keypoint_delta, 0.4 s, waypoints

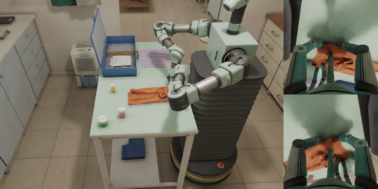R 209 994 1211, -5 99 -14, 51 -10 -85, 50, tips 0 -33 147, 29 17 147, -28 16 147. L 212 994 1094, -6 99 14, -44 10 -89, 50, tips 0 33 147, 29 -17 147, -28 -17 147. Base. Camera 1855, 0 66 75, 100 1 0

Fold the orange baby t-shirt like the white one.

R500502503505499487495501509t500507500i494497500m506497500 L498502500506499512494501488t500493500i494503500m507504500 B500499500
